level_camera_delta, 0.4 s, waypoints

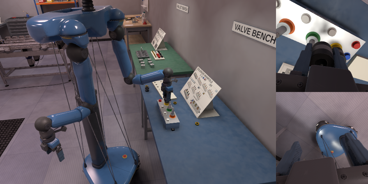R -486 806 685, 0 100 0, -86 0 50, 94. L 200 797 1211, 0 100 0, -40 0 92, 42. Base. Camera 959, -2 52 86, 100 3 0

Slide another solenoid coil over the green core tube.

R500500500 L526503480500539500490 B500500500
